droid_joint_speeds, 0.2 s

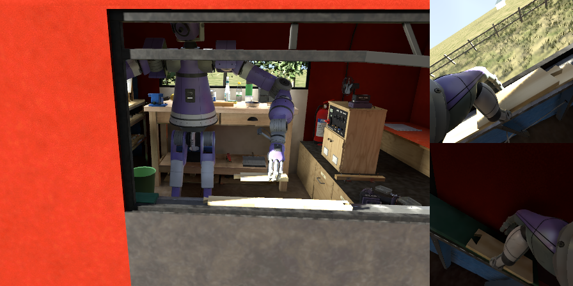R joints 57 63 -95 66 103 -7 -8, 439 -440 792, 0 8 -100, 100 1 0, 68, tips 15 5 124, 21 89 125, 4 88 126, -12 89 121. L joints 18 67 -38 88 58 -25 21, 409 397 836, 0 -12 -99, -100 1 0, 50, tips 15 -13 124, 21 -78 126, 4 -78 125, -13 -78 121. Torso joints 532. Base. Camera 1521 228 1293, -96 -6 -28, -7 100 1

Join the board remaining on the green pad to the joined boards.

[-0.85, -0.26, 1.46, -0.77, 1.31, -0.60, -2.04, 0.29, 0.000, 0.000, 0.000, 0.000, 0.000, 0.000, 0.000, 0.000, 0.000, 0.000, 0.000, 0.000, 0.01, 0.00, -0.01, -0.01, 0.02, 0.00, -0.02, 0.64, 0.000, 0.000, 0.000, 0.000, 0.000, 0.000, 0.000, 0.000, 0.000, 0.000, 0.000, 0.000, -0.001, 0.000, 0.000, 0.00]
